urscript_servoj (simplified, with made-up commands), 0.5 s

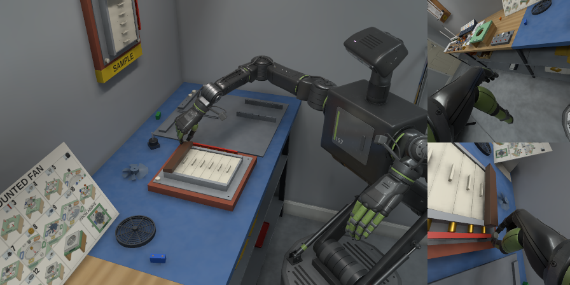R joints 98 82 -99 103 67 -54 12, 502 -462 862, 9 -28 -96, 98 21 3, 5, tips 16 33 124, 16 60 125, 7 45 63, -10 43 55, -22 42 51. L joints 98 87 -57 140 92 -94 53, 321 300 1001, 0 0 -100, -100 0 0, 96, tips 15 12 123, 21 -106 124, 4 -106 125, -13 -107 122, -28 -104 102. Torso joints 291. Base. Camera 976 776 1744, -36 -74 -56, -89 46 -3
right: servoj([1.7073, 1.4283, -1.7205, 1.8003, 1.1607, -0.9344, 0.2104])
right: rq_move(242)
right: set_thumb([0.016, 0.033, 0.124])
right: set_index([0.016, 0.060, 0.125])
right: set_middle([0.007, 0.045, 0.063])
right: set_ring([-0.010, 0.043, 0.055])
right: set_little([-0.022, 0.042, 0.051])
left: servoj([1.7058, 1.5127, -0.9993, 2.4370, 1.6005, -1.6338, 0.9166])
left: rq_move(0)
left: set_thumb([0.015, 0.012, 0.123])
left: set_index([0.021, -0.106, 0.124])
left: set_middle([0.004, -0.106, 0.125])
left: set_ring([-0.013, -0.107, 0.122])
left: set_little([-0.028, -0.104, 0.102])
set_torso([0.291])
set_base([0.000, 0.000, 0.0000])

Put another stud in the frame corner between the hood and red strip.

right: servoj([1.6980, 1.4219, -1.7238, 1.7856, 1.1594, -0.9203, 0.2071])
right: rq_move(255)
right: set_thumb([0.017, 0.043, 0.121])
right: set_index([0.017, 0.050, 0.122])
right: set_little([-0.021, 0.041, 0.052])
set_base([0.000, 0.000, -0.0001])
